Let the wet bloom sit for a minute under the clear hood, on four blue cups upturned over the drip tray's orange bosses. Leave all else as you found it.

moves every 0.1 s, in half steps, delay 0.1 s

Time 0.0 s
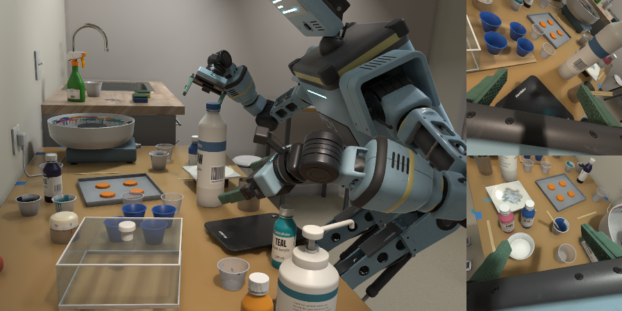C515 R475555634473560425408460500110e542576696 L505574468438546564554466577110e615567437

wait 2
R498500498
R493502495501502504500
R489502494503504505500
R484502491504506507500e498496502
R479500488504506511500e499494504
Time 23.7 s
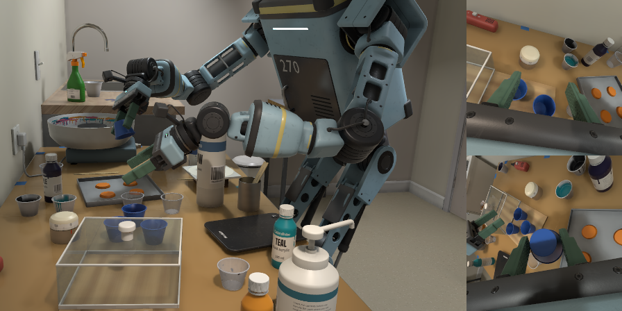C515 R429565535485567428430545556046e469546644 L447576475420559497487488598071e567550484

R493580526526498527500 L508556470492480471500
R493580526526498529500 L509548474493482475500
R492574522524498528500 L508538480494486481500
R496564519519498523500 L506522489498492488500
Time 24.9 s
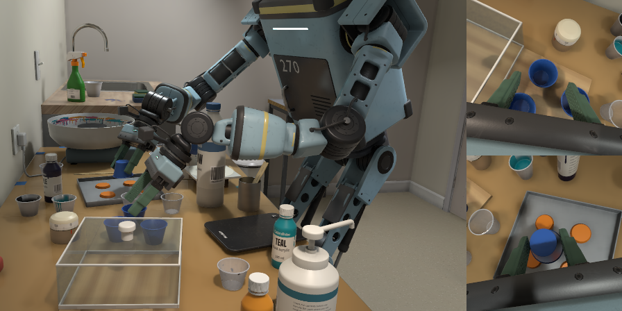C515 R426593543461577449420500560046e473551645 L449590467439576479468500595071e559550488

R471524457 L483522495
R468532453 L482524493
R477532466 L482526493
R488530482 L482524493500500500497
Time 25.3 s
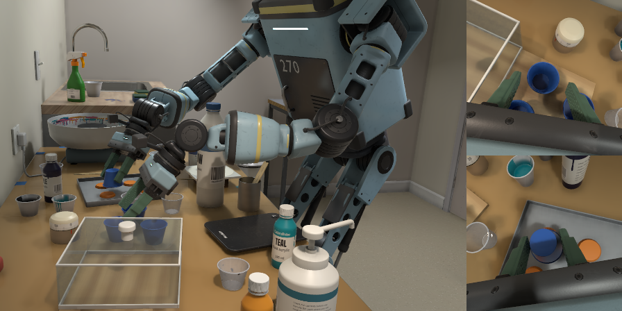C515 R420598535461577449420500560046e473549633 L446595466439576479468500595071e556549490

R495528493 L482522493
R500526498 L483524495
R502518500 L485522495498500500497
L487516496
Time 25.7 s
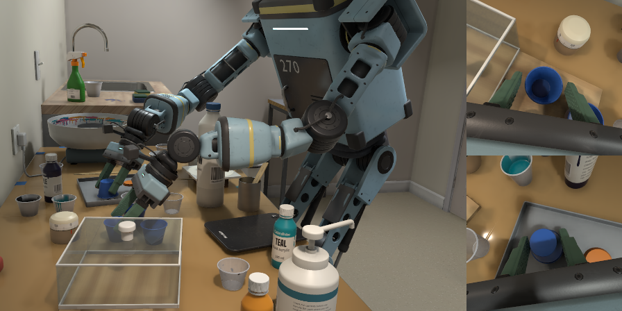C515 R418604532461576448420500560047e475548628 L442600465439577480468500595068e550548493

L493510497
hold
L500500498
R502508502502500500511 L500500498500498500497
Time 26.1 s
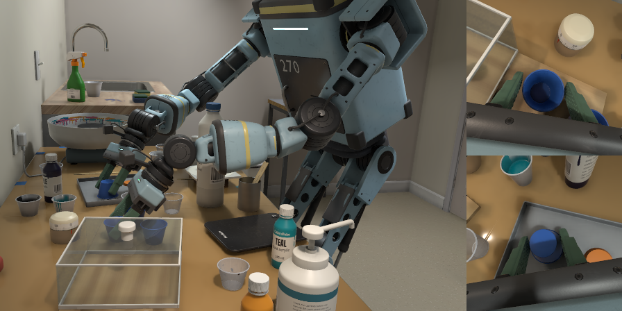C515 R418604532461576448420500560046e475548628 L440602464439576479468500595065e548547495

hold
L498500500500500500497
hold
L500500500500500500497
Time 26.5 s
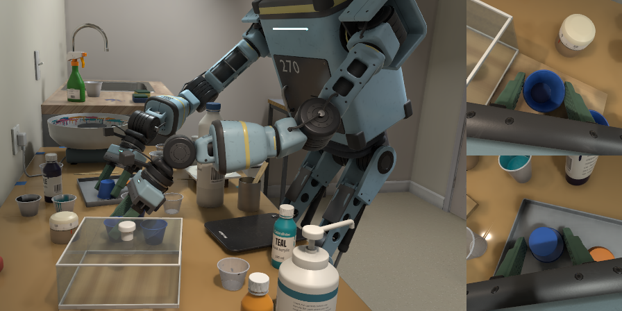C515 R418605532461576449420500560057e475549628 L440603464439576479467500594059e548547495

hold
L500500500500500500497
hold
R500498502 L500496500500500500497
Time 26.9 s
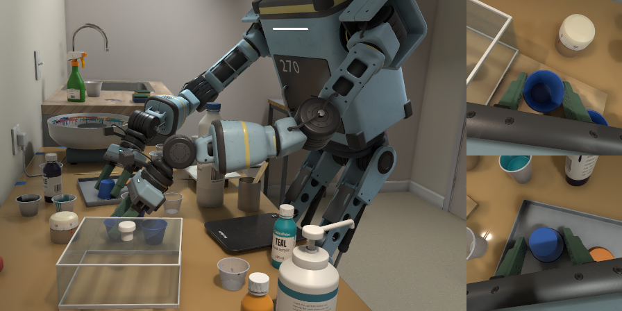C515 R418605532461576449420500560057e475549628 L440602464439576479467500594053e547547495

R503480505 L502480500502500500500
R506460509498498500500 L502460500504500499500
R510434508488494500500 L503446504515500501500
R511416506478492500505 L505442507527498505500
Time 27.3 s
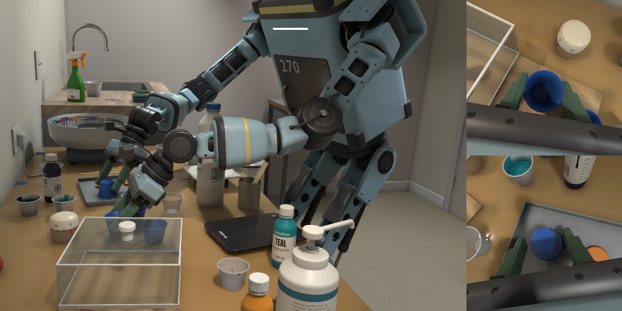C515 R419600533461576448420500560057e474549631 L441598464439577480467499594052e549546493

R510416500472488502500 L507450507534498506496
R509424494468486502500 L508462509538498505509
R506432491466486503500 L508470509538498505497
R506438491466486503500 L508474509536498505500
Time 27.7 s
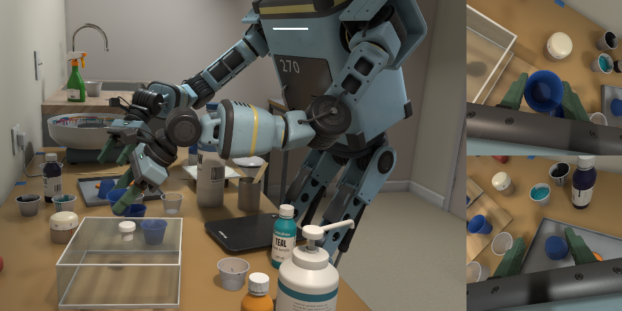C515 R421583534466564431415510552062e471549643 L442587466436577497466475591051e551544489

R507440493466484503500 L508474511538498505500
R507440493466484503500e486486531 L508474511538498505496
R508440490466486503500e483482528 L506474511536498505509
R510440490466486503500e486482521 L505472515536498505497
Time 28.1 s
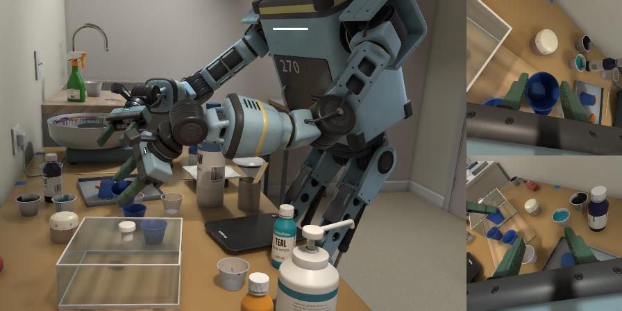C515 R423569532474543414410520538062e470547650 L444581468433572517466449580049e552544487

R511438492466484503500e498496513 L502468520538498505509
R511440492466484503500e516520499 L500466522538498505509
R513444491466486503500e532538486 L497462525536498505500
R515440491464486503500 L496458529536498505500
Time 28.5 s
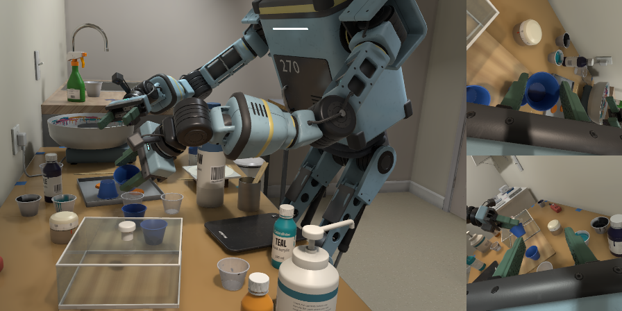C515 R425556530484519403406526521062e469547653 L444574473430562535468428562050e552544487

R517440493464484503500 L491454536538498505500
R519442492466484503500 L488452543538498505500
R519440492466486505500 L485446548536498507500
R519442494466486505500 L485446550536498507500
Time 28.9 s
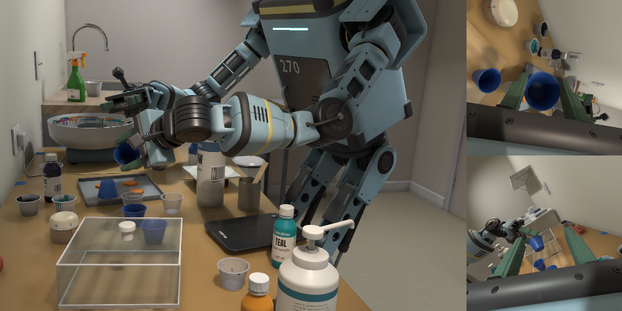C515 R429543529495493400404528503062e478556645 L442564481427547549470413538050e551545489

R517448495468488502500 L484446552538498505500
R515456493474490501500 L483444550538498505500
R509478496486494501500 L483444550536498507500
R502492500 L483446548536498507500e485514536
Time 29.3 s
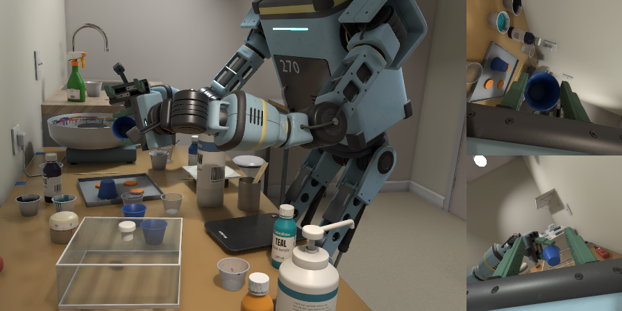C515 R433531527504470405404525488062e483558636 L439552492424528558474404512050e549547494

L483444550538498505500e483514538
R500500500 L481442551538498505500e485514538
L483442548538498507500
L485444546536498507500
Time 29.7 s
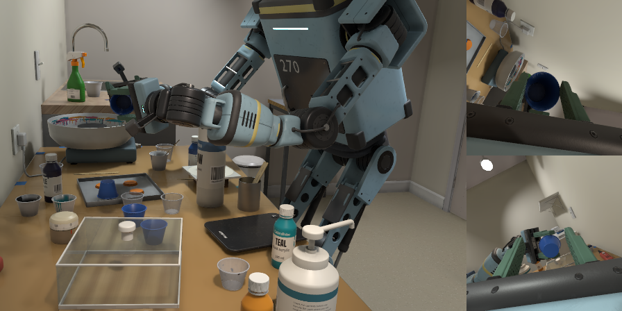C515 R433530527505468405404524487062e483558635 L435540503422508562478404485050e546551501

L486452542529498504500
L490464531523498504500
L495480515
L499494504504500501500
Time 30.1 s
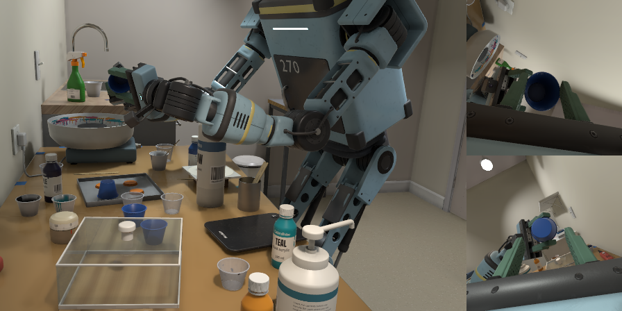C515 R433530527505468405404524487062e483558635 L432529512421490561482409463050e544553509

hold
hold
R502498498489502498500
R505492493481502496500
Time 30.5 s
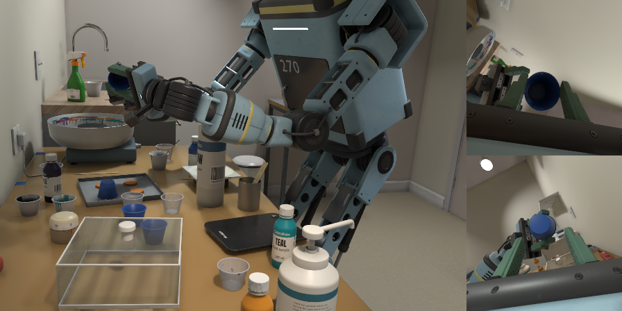C515 R433530527505468405404524487062e483558635 L431529512421489561483410461050e544553509

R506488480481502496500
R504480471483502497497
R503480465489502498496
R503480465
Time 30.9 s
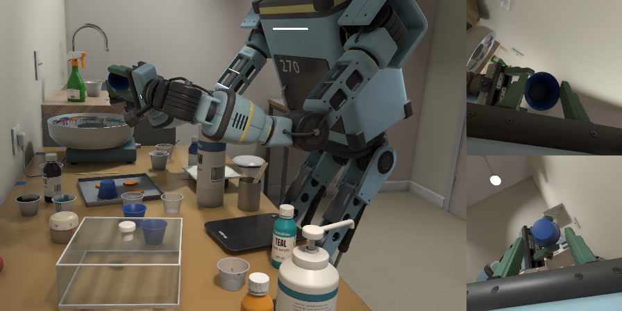C515 R434527523503456410404525485061e488559627 L431529512421489561483410461050e544553509

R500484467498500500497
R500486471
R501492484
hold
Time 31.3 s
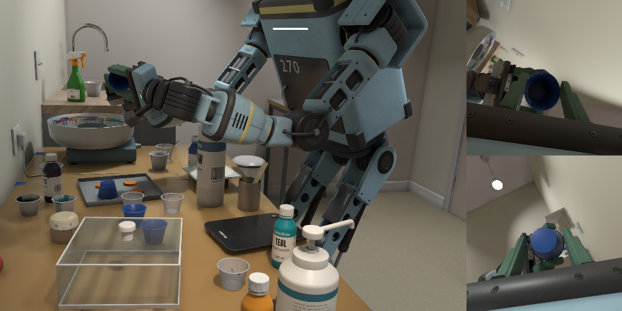C515 R434523516503453412404525484055e488556620 L431529512421489561483410461050e544553509

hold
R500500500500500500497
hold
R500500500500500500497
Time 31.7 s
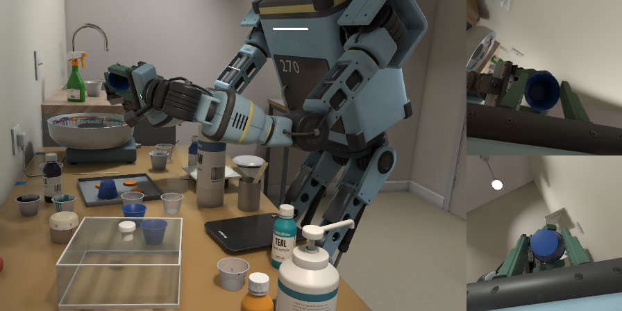C515 R434523516503453412404525484052e487556620 L431529512421489561483410461050e544553509

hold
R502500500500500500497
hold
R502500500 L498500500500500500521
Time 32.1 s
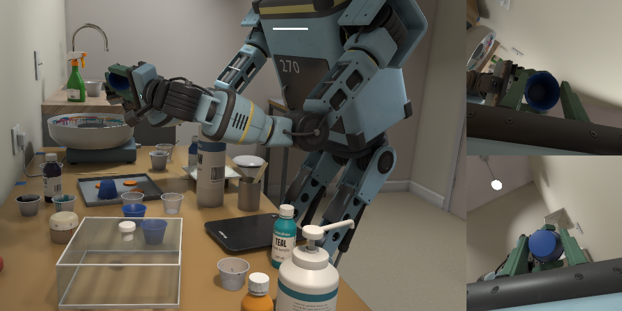C515 R434523516502454411404525485048e487556620 L432529512421489561483410461050e544553509

hold
L498500500
hold
R499500504 L502502498
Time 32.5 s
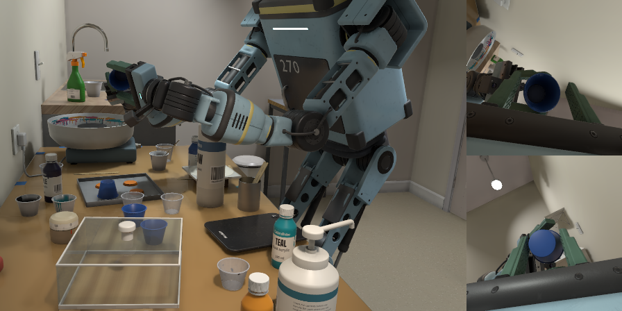C515 R434523516502453412404525484047e488556620 L431529512422489561483410461071e544553509

R496502519504500501500 L514508489496500499500
R495510536509500502500 L526518478489502498500
R498532541519498504500 L528530478480504500500
R502554538530498508500 L525540481469504500500
